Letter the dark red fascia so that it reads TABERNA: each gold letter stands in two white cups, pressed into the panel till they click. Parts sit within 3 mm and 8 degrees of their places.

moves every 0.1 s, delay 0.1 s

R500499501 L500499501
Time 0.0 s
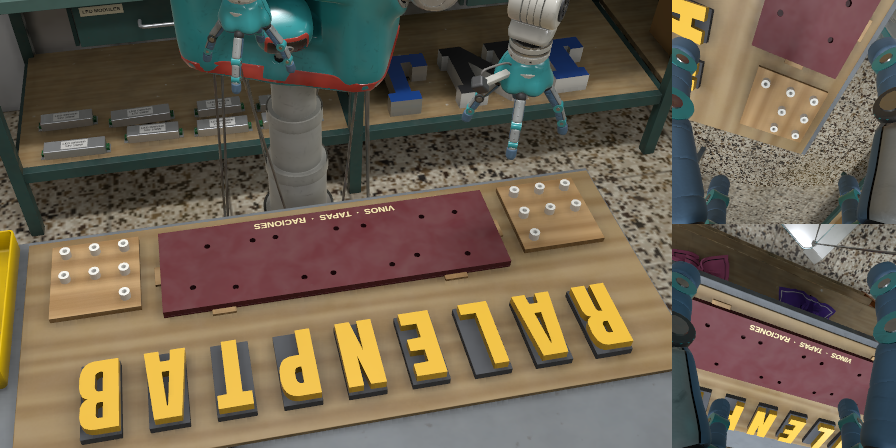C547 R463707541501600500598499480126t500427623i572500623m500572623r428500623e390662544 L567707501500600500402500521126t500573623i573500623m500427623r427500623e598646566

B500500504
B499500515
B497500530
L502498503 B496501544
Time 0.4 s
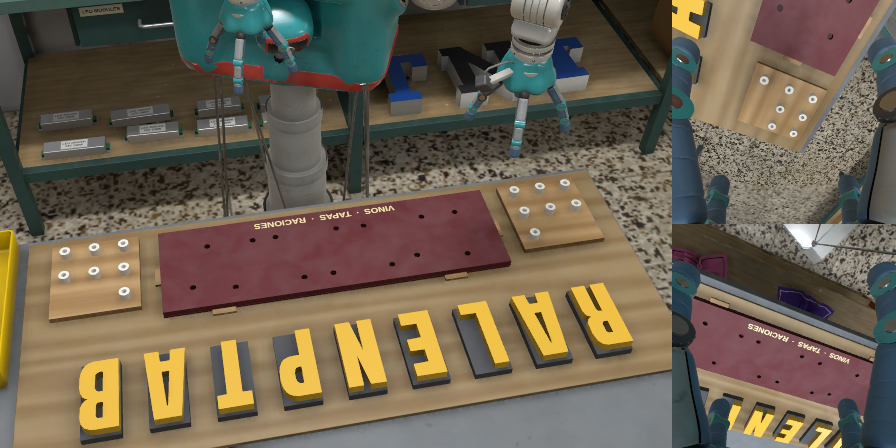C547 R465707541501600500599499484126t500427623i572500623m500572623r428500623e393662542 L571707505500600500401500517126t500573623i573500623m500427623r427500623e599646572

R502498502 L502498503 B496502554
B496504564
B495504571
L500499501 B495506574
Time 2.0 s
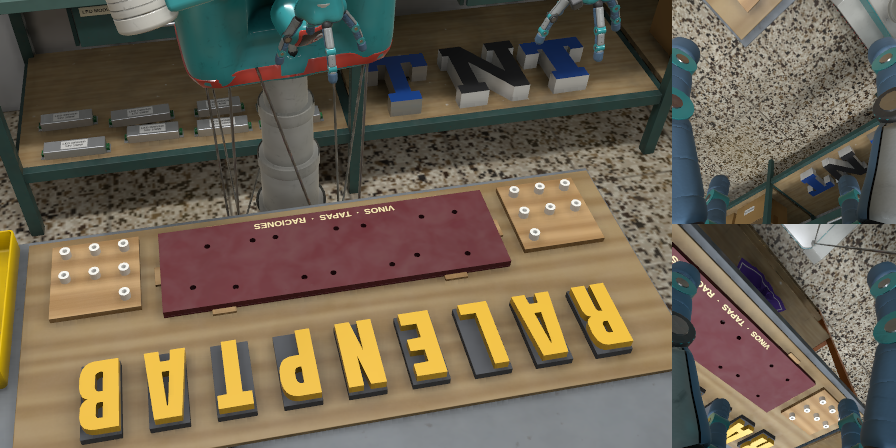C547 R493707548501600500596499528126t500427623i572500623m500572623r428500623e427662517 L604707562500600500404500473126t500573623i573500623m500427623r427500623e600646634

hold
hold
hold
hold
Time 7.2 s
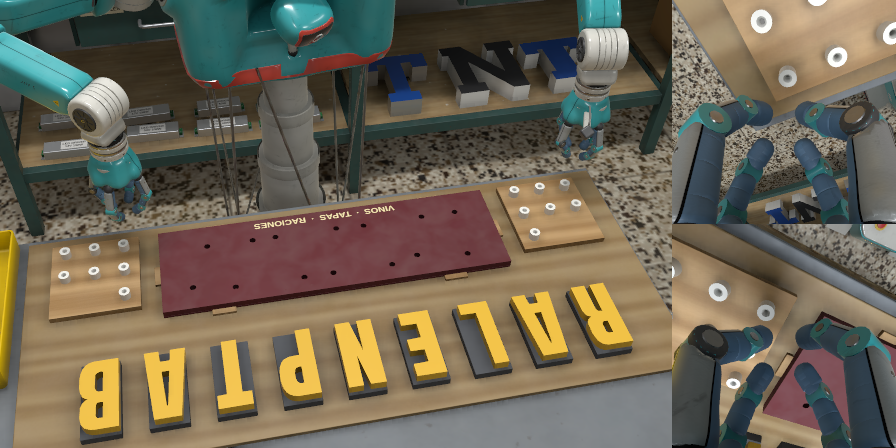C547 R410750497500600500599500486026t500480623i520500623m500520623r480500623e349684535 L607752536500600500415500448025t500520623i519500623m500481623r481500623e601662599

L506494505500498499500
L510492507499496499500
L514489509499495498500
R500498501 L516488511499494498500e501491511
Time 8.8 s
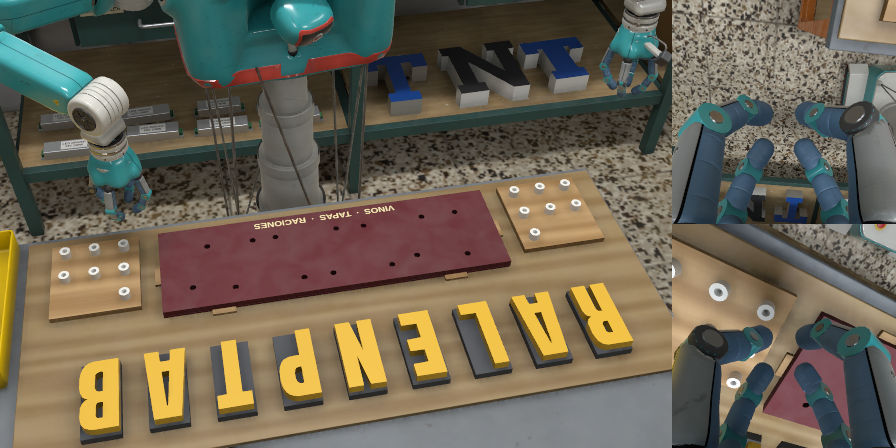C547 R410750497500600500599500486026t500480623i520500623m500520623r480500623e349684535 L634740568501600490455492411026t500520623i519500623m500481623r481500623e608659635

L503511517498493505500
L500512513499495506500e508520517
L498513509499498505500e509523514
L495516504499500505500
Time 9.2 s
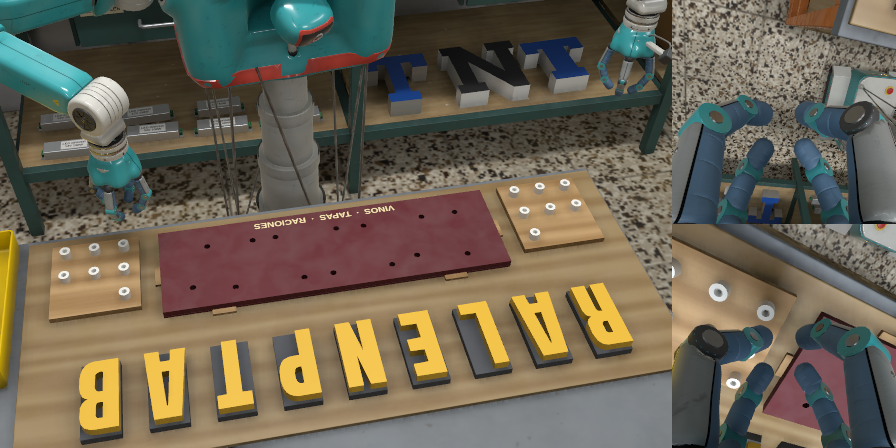C547 R410750497500600500599500486026t500480623i520500623m500520623r480500623e349684535 L635746573494599488463486408026t500520623i519500623m500481623r481500623e612668643

L491516499500501505500e509526505
L489516495500503505500e509527501
L487515489500505505500e509527494
L485515486501506504500e508525490
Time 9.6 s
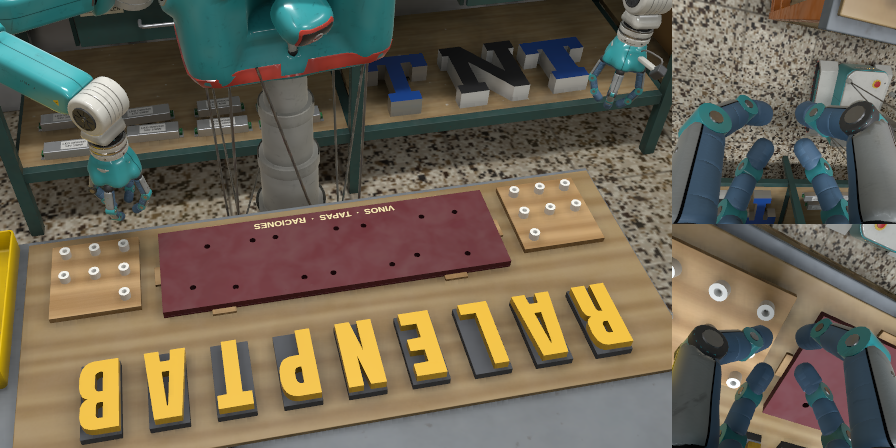C547 R410750497500600500599500486026t500480623i520500623m500520623r480500623e349684535 L630753571486598488460483410026t500520623i519500623m500481623r481500623e616679643

L484512482500508502500e507522486
L484509480500509501500e506519482
L485506478501510500500e505518479
L485503477501510499500e504515477
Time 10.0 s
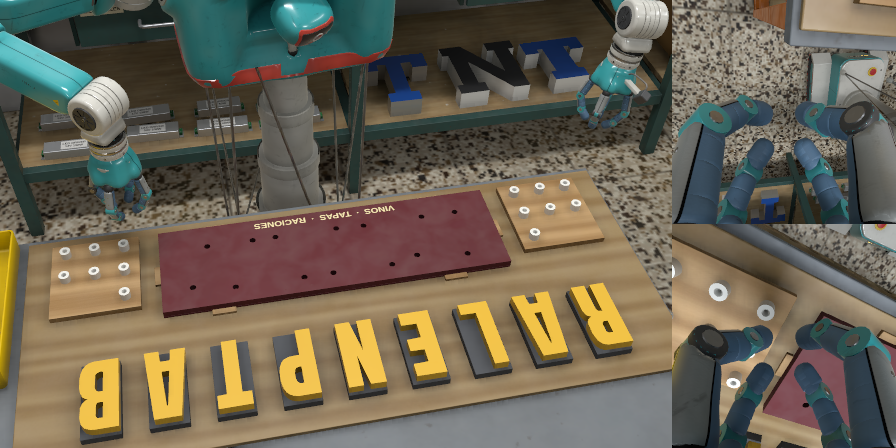C547 R410750497500600500599500486026t500480623i520500623m500520623r480500623e349684535 L623758562482598491449483416026t500520623i519500623m500481623r481500623e618688636

L485501476500510499500e502509478
L485499476500511498500e501506477
L485497477501511497500e501508474
Re500495500 L486494478501510496500e500504476
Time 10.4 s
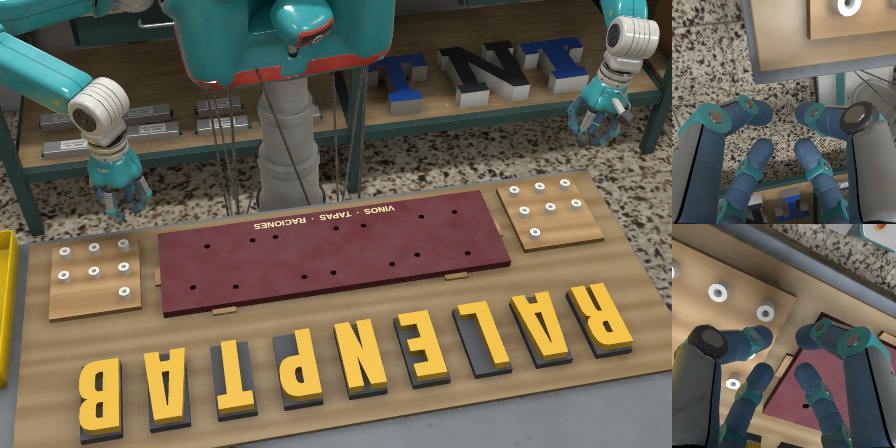C547 R410750497500600500599500486026t500480623i520500623m500520623r480500623e349683535 L616758552484599495435486425026t500520623i519500623m500481623r481500623e619692625

L487494479501509495500e498501477
L487494480501509495500e497500477
L489492482500508496500e497497478
L491491484500507496500e497497482
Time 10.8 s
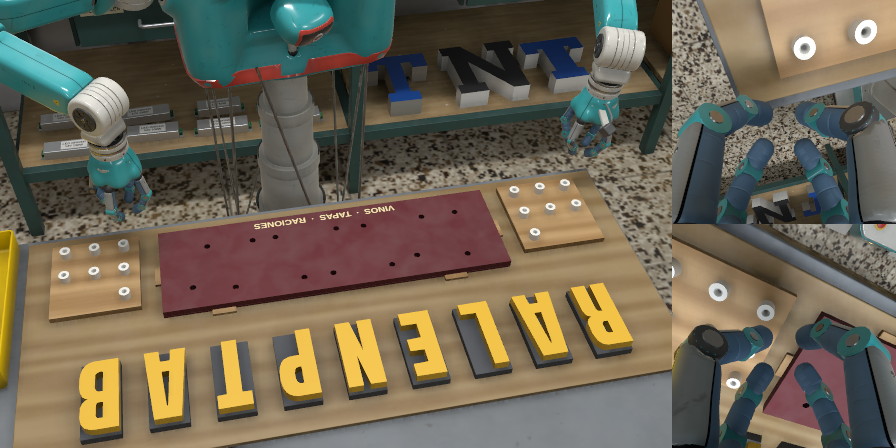C547 R410750497500600500599500486026t500480623i520500623m500520623r480500623e349683535 L611756543491600498425492434026t500520623i519500623m500481623r481500623e618692615

L491491486501507495500e497498484
Re500499500 L492492488501506495500e497497485
L494493490500505496500e497495488
L495494492500504497500
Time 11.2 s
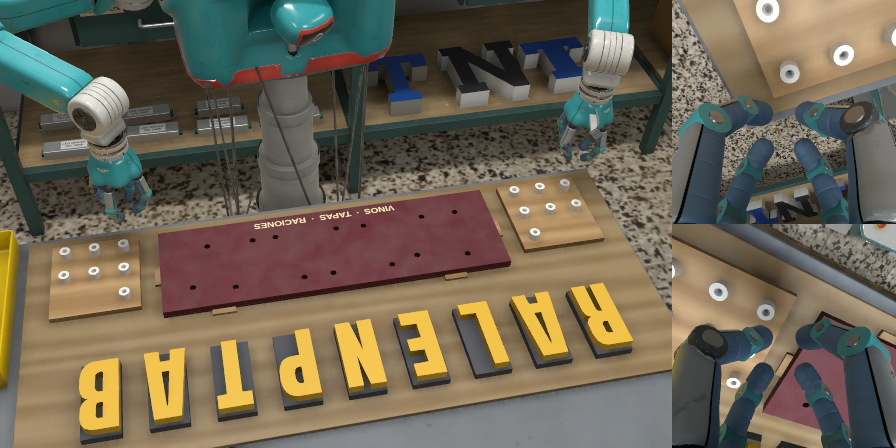C547 R410750497500600500599500486026t500480623i520500623m500520623r480500623e350683535 L608753537498600500419498442026t500520623i519500623m500481623r481500623e617690608

L496494495500503498500
L498496497500502499500
hold
L499498500
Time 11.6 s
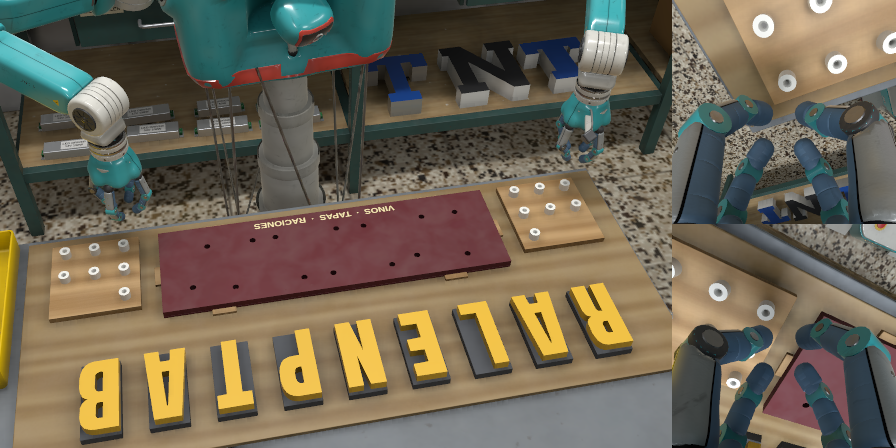C547 R410750497500600500599500486026t500480623i520500623m500520623r480500623e349683535 L607752535500600500417500444026t500520623i519500623m500481623r481500623e617690606

hold
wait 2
R496507498500502500500 L499506499
R492515495500503500500 L498512498
R491519494500503500500 L497515497500500499500
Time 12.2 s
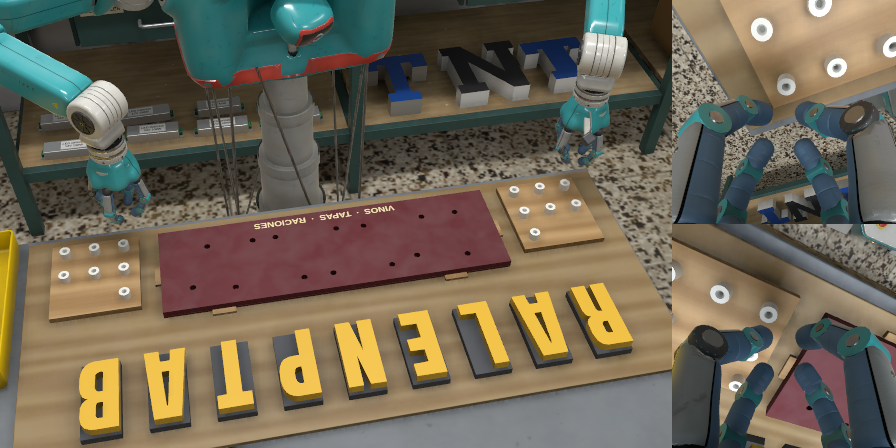C547 R409754496500600500599500483026t500480623i520500623m500520623r480500623e349684535 L607755534499600500417500444026t500520623i519500623m500481623r481500623e616691605

R491518494500503500500 L498514497
R494510497 L499508499
L500502500
R500499501 L500499501
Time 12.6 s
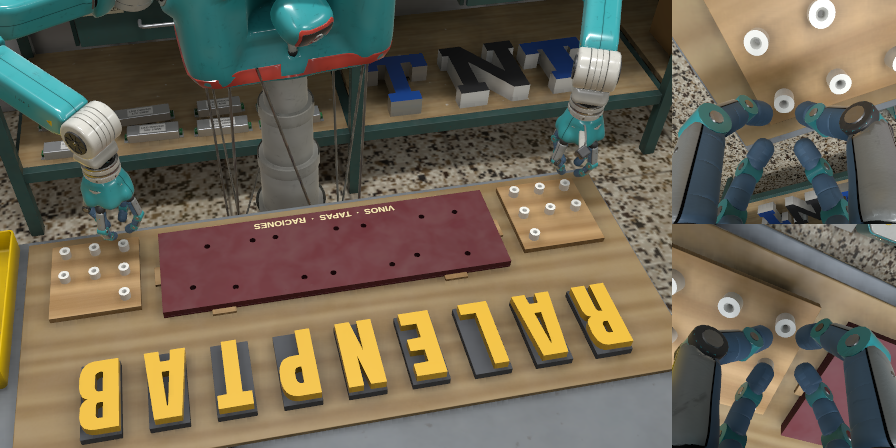C547 R406759494500600500598500481026t500480623i520500623m500520623r480500623e349686535 L606759533500600500417500444026t500520623i519500623m500481623r481500623e616693604

hold
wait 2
R500498501
R500497502
hold
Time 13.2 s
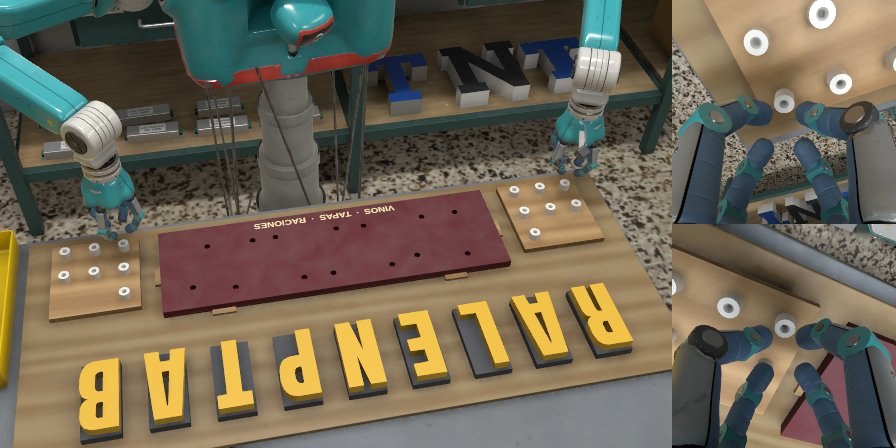C547 R407759494500600500598500481026t500480623i520500623m500520623r480500623e349686535 L606759533500600500417500444026t500520623i519500623m500481623r481500623e616693604

hold
hold
R500514500 L500513500500501500500
R500528499499501500500t500504500i496500500m500496500r504500500 L500527500t500496500i496500500m500504500r504500500
R500527500t500505500m500495500 L499526501t500495500i495500500m500505500r505500500
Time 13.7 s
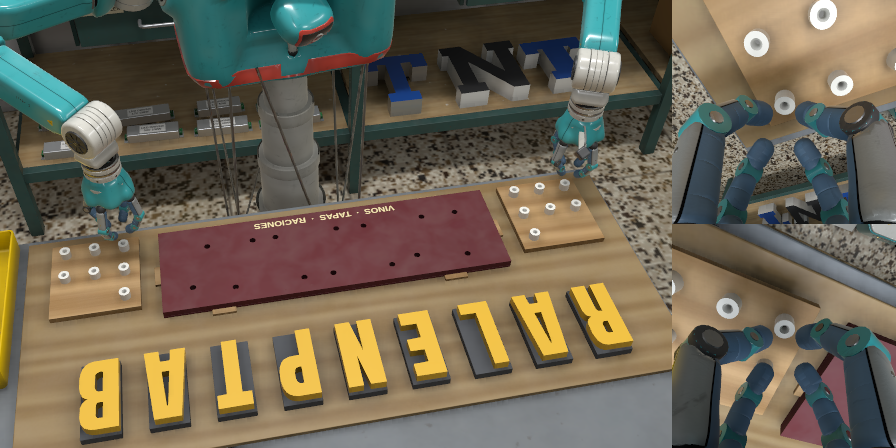C547 R407763494500600500598500481026t500480623i520500623m500520623r480500623e350689534 L606763533500600500417500445025t500520623i519500623m500481623r481500623e616696603

R500517501t500505500i495500500r505500500 L499517501t500495500i495500500m500505500r505500500
R500508501t500505500i495500500m500495500r505500500 L500508501t500495500i495500500m500505500r505500500
Rt500505500i495500500m500495500r505500500 Lt500495500i495500500m500505500r505500500
Rt500505500i495500500m500495500r505500500 Lt500495500i495500500m500501500r501500500
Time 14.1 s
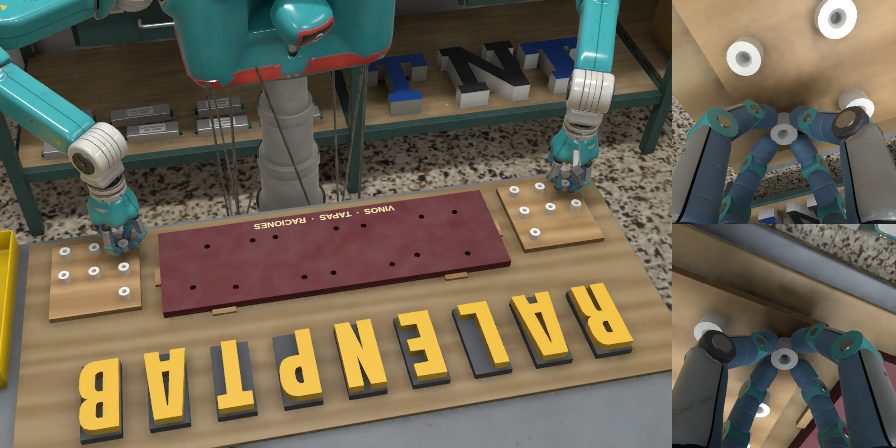C547 R407770494500600500598500480015t500487623i515500623m500515623r485500623e350692533 L606770533500600500416500445015t500514623i514500623m500485624r485500624e616698603

Rt500501499i499500499m500498499r502500499 Lt500500499
Rt500515491i479500487m500478486r521500487 Lt500486491i479500487m500522486r522500486
R499498501t500527479i464500468m500463467r536500468 L500498501t500474480i465500469m500538469r538500469
R499489501t500533469i458500453m500457452r542500452 L499489501t500474481i465500468m500537469r537500469
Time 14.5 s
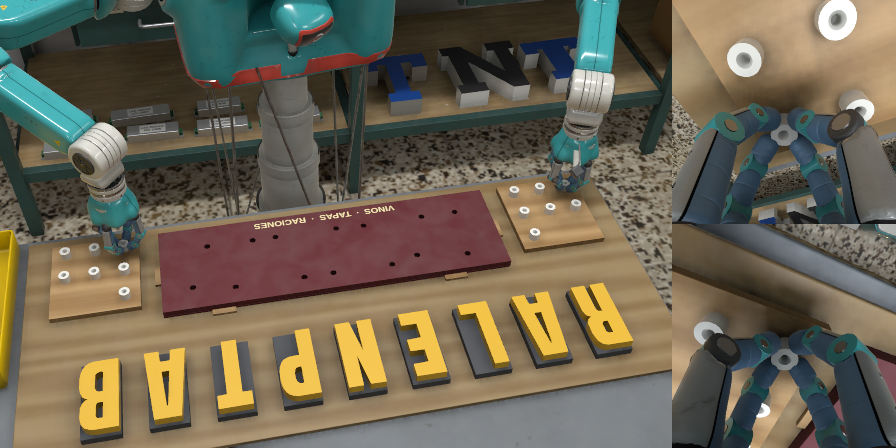C547 R407770494500600500598500480011t500488623i512500623m500513623r488500623e350692533 L606770533500600500416500445011t500512623i511500623m500487623r487500623e616698603

R501479500i459500455m500458454r542500454 L499479501i466500470
R508474499t500532471r541500455 L497477500m500535471r536500470
R517475498t500531472r541500456 L494479498
R532483495 L484484495e498491493
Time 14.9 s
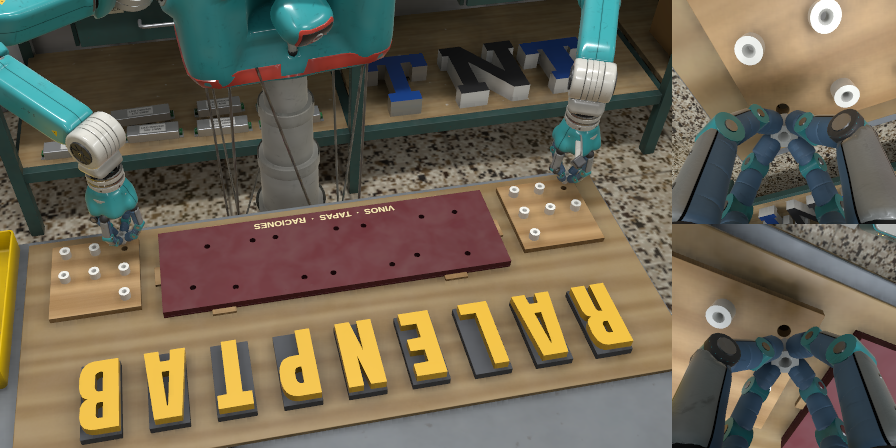C547 R409762494500600499598500480009t500490622i511500622m500512622r489500622e351689532 L605762533500600500416500445010t500511622i511500623m500488623r487500623e616695603

R545492492 L475488493
R550497491 L470493491
R551499491 L470497490
R552499492 L469499491
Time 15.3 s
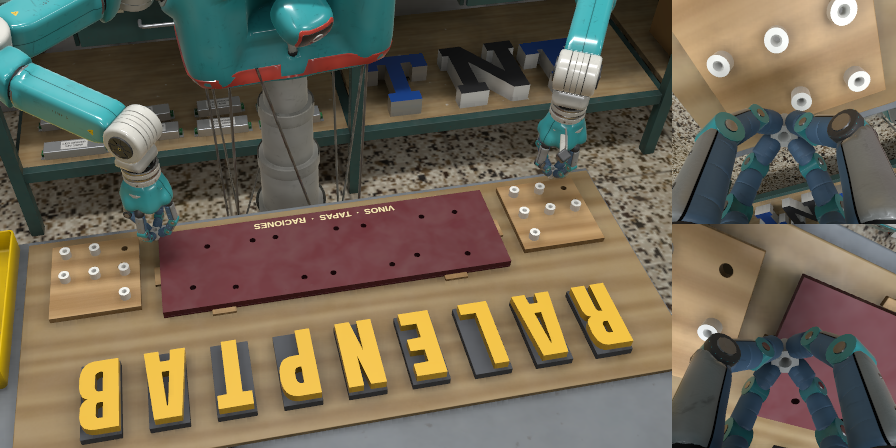C547 R429759490500600500598500480009t500490622i511500622m500512622r489500622e366693520 L594758529500600500416500445010t500511622i511500623m500488623r487500623e614694597

R552499492e544506477 L469499491
R551499492 L469499491
R551499492 L469500492
R551499492 L469500492
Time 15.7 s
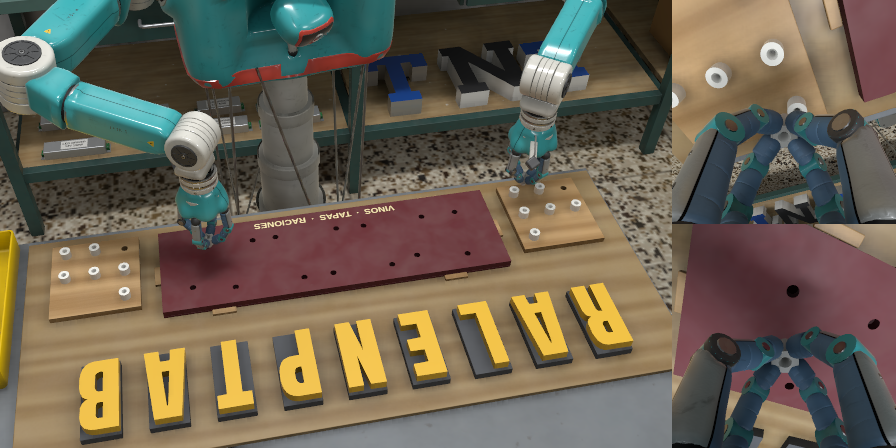C547 R452759487500600500598500480009t500490622i511500622m500512622r489500622e387696511 L581759525500600500416500445010t500511622i511500623m500488623r487500623e610696589

R551499492 L469499491
R551499492 L469499491
R551498492 L469498491
R551498492 L469498491
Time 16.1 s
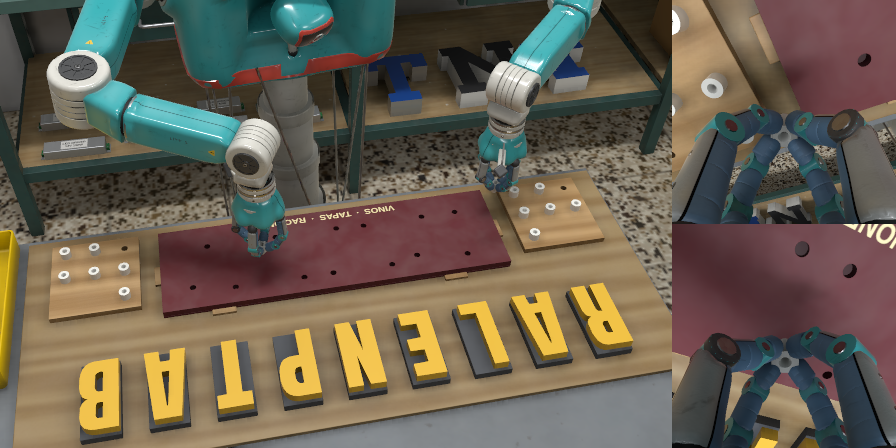C547 R475759483500600500598500480009t500490622i511500622m500512622r489500622e410699509 L567759521500600500416500445010t500511622i511500623m500488623r487500623e605698580

R550499492e557499506 L470499492
R545499493 L473499493
R537498494 L478499494
R520498497 L487499497
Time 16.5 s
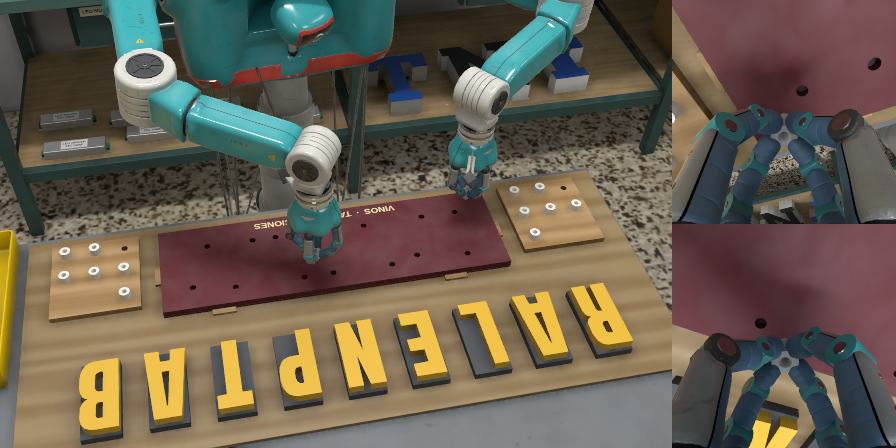C547 R496759480500600501598500480009t500490622i511500622m500512622r489500622e433699513 L555759517500600500416500445010t500511622i511500623m500488623r487500623e598699573

R506498499
hold
R499499500499500499500
hold
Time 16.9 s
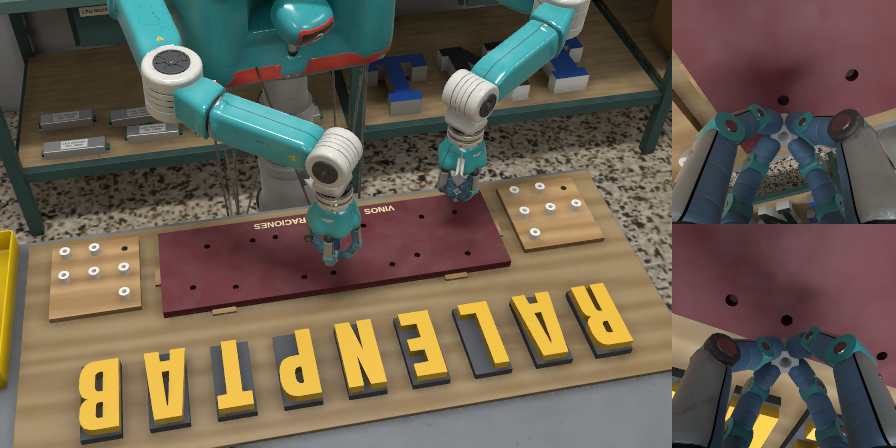C547 R499759479500600500598500480009t500490622i511500622m500512622r489500622e435699514 L553759516500600500416500445010t500511622i511500623m500488623r487500623e598699572

hold
hold
hold
R499507504500499501500 L500508501
